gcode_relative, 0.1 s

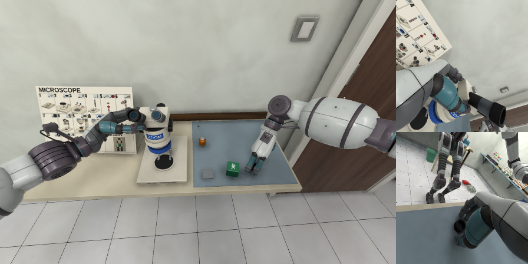R 648 -275 767, 0 4 -100, -71 71 3, 52, tips 21 22 153, 34 94 154, 9 94 154. L 684 166 997, 16 -99 0, -98 -16 13, 75, tips 20 -19 156, 33 -110 157, 9 -118 154. Base. Head -3 43. Camera 231 -4 1354, 73 -4 -68, -5 -100 0

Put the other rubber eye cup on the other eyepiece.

T1 G91 G1 X-0.5 Y-0.3 Z-0.4 A-0.6 B0.0 C-0.5 S52.2
T2 G91 G1 X0.0 Y0.0 Z0.0 A0.0 B0.0 C0.0 S60.2
